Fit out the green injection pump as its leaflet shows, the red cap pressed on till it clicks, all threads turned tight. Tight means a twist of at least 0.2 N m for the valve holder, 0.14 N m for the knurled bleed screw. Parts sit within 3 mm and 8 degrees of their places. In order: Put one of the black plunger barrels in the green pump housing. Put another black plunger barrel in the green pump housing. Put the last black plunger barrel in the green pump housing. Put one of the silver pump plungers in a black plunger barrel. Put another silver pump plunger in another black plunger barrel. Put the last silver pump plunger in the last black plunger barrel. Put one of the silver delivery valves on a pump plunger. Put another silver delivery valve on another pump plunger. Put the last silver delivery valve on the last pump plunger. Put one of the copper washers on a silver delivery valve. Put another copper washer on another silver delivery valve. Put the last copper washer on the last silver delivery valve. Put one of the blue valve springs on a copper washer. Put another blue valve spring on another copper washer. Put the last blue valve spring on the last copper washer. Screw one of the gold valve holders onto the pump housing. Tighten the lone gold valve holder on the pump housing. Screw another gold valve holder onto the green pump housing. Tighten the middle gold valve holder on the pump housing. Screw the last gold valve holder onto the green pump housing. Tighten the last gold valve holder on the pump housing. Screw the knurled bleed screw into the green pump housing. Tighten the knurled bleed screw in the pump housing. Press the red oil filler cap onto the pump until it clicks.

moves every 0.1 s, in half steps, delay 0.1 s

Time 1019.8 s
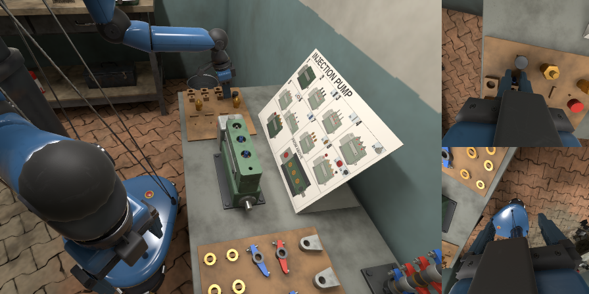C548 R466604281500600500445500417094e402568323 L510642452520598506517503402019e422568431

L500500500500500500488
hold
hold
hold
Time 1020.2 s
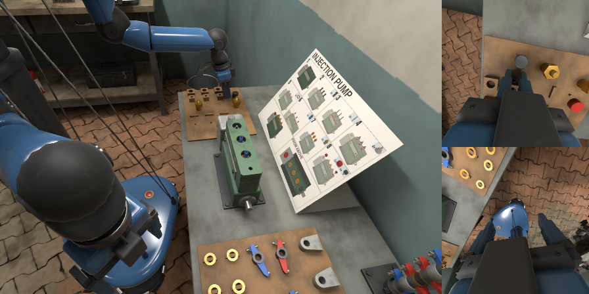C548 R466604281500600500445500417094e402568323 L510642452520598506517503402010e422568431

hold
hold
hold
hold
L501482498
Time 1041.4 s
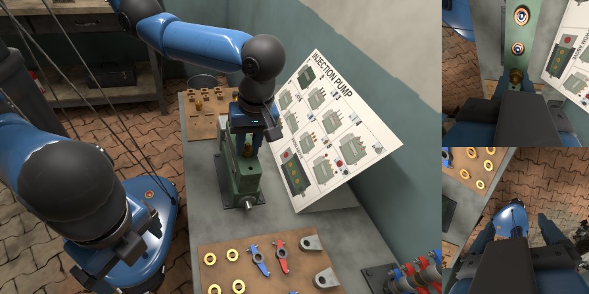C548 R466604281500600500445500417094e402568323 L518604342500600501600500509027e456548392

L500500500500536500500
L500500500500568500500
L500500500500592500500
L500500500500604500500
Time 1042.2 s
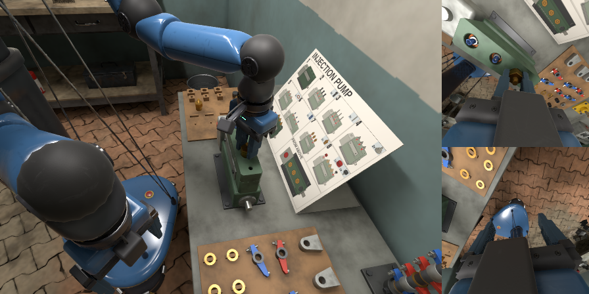C548 R466604281500600500445500417094e402568323 L518604342500600500546500411027e456548392

L500500500500610500500
L500500500500610500500
L500500500500610500500
L500500500500610500500
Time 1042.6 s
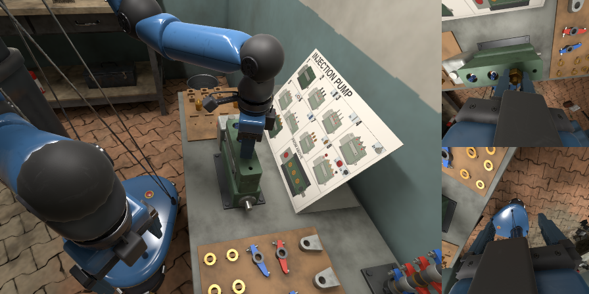C548 R466604281500600500445500417094e402568323 L518604342500600500465500406027e456549393

L500500500500610500500
L500500500500610500500
L500500500500610500500
L500500500500610500500
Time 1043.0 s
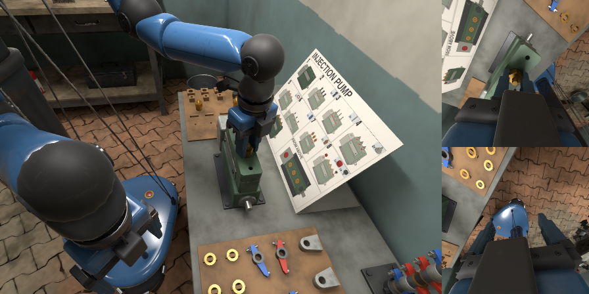C548 R466604281500600500445500417094e402568323 L518605342500600499407500463027e456548393

L500500500500610500500
L500500500500612500500
L498500499500610500500
L498500499501610498500
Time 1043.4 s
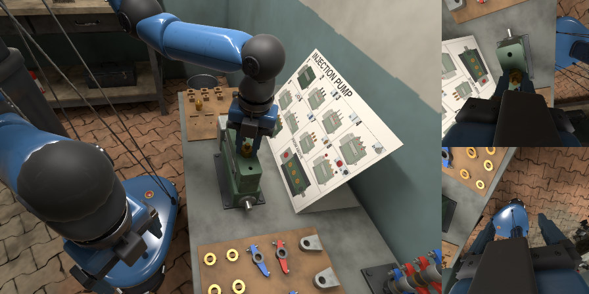C548 R466604281500600500445500417094e402568323 L518605342500600500411500545027e456548393

L498500499500610500500
L498500499500610500500
L498500499500610500500
L498500499500608500500
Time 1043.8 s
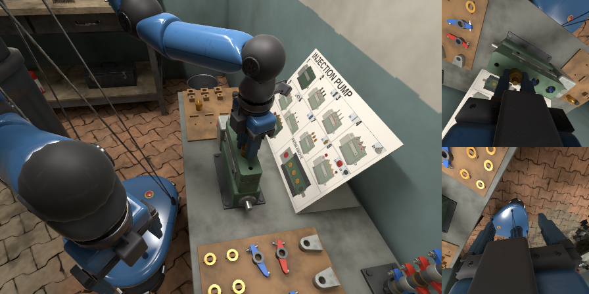C548 R466604281500600500445500417094e402568323 L518605342500600500474500596027e456548392

L498500499500598500500
L498500499500584500500
L498500499500550500500
hold
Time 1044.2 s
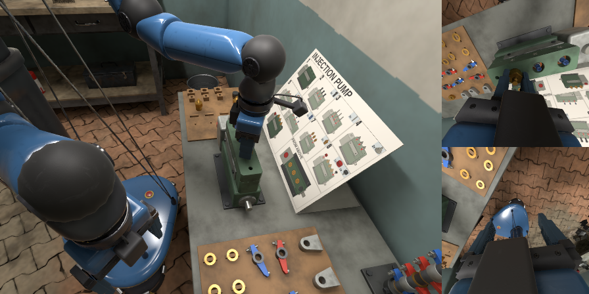C548 R466604281500600500445500417094e402568323 L518605342500600500541500591027e456548392

L498500499500502500500
hold
L498500499500500500510
hold
hold
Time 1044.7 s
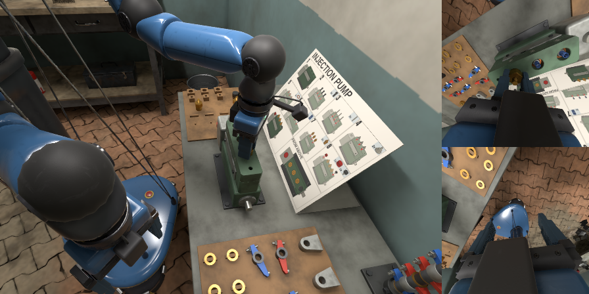C548 R466604281500600500445500417094e402568323 L518605342500600500543500590027e456548392

L500500500500498500500
L500498500500492500500
L500498500500464500500
L500498500500432500500
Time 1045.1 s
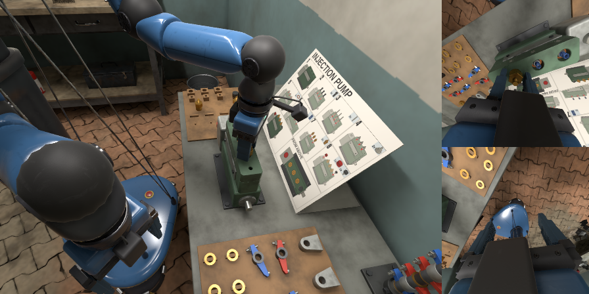C548 R466604281500600500445500417094e402568323 L518605342500600500538500593037e456548392

L500500500500408500500
L500500500500396500500
L499500502500392500500
L499498502500390500500
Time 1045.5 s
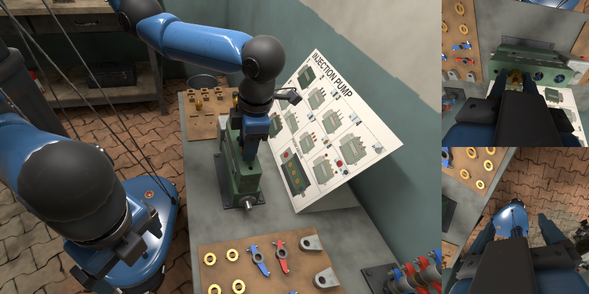C548 R466604281500600500445500417094e402568323 L518605342500600500468500595037e456548392

L500498500500390500500
L500500500500390500500
L500500500500390500500
L500500500500390500500
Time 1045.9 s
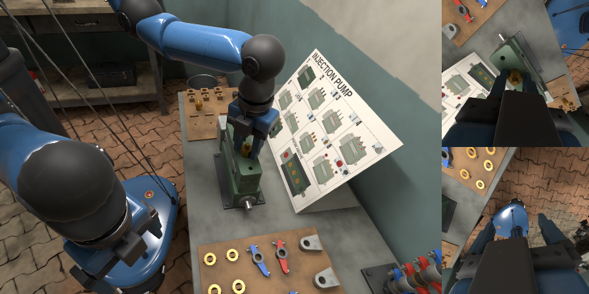C548 R466604281500600500445500417094e402568323 L518605342500600500405500530037e456548393

L500500500500390500500
L500500500500390500500
L500500500500390500500
L500500500500390500500
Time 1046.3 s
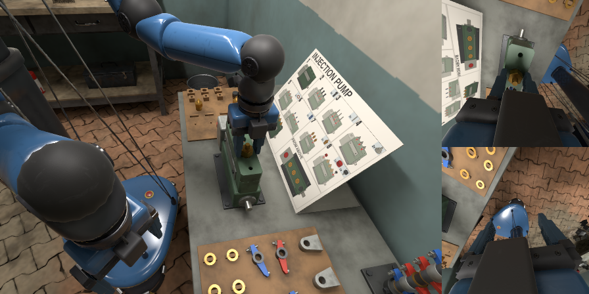C548 R466604281500600500445500417094e402568323 L518605342500600500409500458037e456548392

L499498502500390500500
L499498502500390500500
L498500499499390502500
L498500499499390502500
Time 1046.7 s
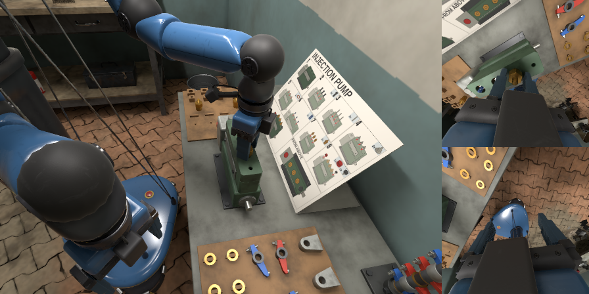C548 R466604281500600500445500417094e402568323 L518605342500600500470500405037e456548392

L500500500500390500500
L500500500500390500500
L500498500500390500500
L500498500500390500500
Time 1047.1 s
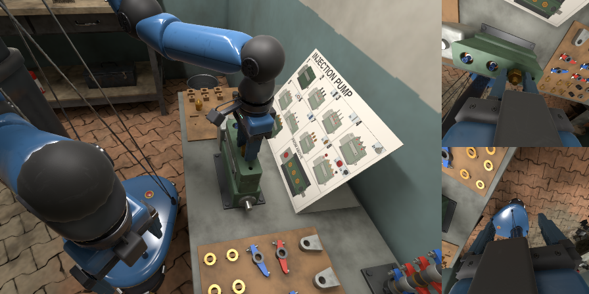C548 R466604281500600500445500417094e402568323 L518605342500600500560500420037e456548392

L500500500500390500500
L500500500500392500500
L500498500500402500500
L500498500501418498500
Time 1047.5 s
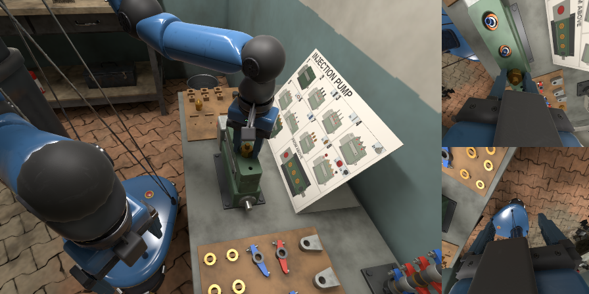C548 R466604281500600500445500417094e402568323 L518605342499600500598501479037e456548392

L500500500501452498500
L500500500500484500500
hold
L500500500500500500482
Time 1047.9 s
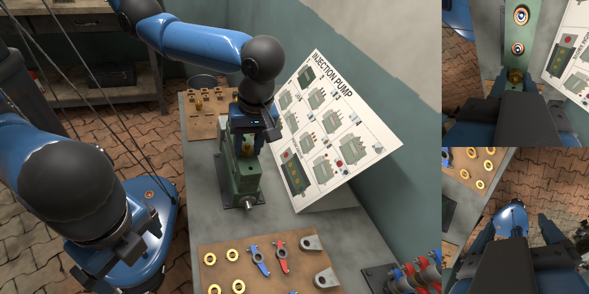C548 R466604281500600500445500417094e402568323 L518605342500600500600500509037e456548392

hold
hold
hold
hold
hold
